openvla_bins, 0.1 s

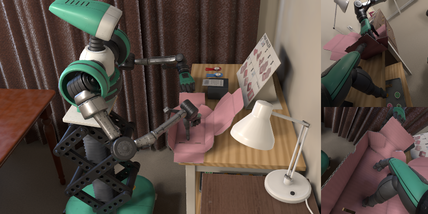R 138 114 1683, 7 84 54, 16 -54 83, 90, tips 15 -8 124, 23 97 126, 6 98 124, -10 41 65, -22 40 59. L 134 -49 1901, 10 96 25, -13 -24 96, 96, tips 15 5 125, 27 -148 91, 5 -154 102, -10 -40 66, -22 -39 60. Base. Camera 1798, -5 -85 -52

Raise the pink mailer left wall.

128 128 128 128 128 128 230 128 128 128 128 128 128 128 128 128 128 128 128 128 128 128 131 132 120 125 137 133 255 128 128 128 128 130 131 128 127 126 128 128 128 128 128 128 128 128 128
